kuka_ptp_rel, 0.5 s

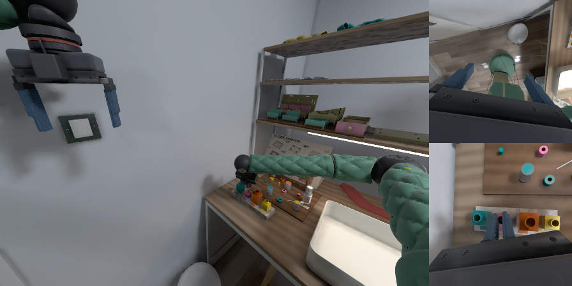R joints 91 61 -101 114 57 -90 108, 760 -409 112, 31 -40 -87, -79 -61 0, 9. L joints 130 48 -85 120 -49 104 -101, 498 152 563, 0 0 -100, 0 -100 0, 110. Torso joints 608. Base. Camera 151 -27 627, 90 -26 -35, -27 -96 0

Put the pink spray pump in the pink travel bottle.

R: PTP_REL {A1 -1.01, A2 -0.29, A3 -1.17, A4 -0.39, A5 -1.25, A6 1.44, A7 0.93}
R: GRIP(5.6)
L: PTP_REL {A1 -0.06, A2 0.05, A3 -0.03, A4 0.14, A5 -0.07, A6 -0.09, A7 0.03}
SET_torso({t1 1.3})
